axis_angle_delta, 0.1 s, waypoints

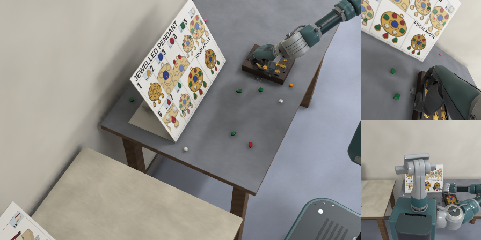R 524 -180 51, 0 0 -100, 99 -13 0, 15, tips 17 26 106, 17 68 107, 7 43 74, -9 40 65, -21 39 59. Base. Camera 42 974 1471, 35 -46 -81, -83 -56 -3

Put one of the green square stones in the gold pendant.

position: -2.6 3.6 -2.6; rotation: -0.12 0.36 -0.93 1.2; gripper: 1.5; thumb: 0.0 -0.1 0.0; index: 0.0 0.0 0.0; middle: -0.1 0.1 0.0; ring: 0.0 0.0 0.1; little: 0.1 0.0 0.0
base: 0.0 0.0 0.0
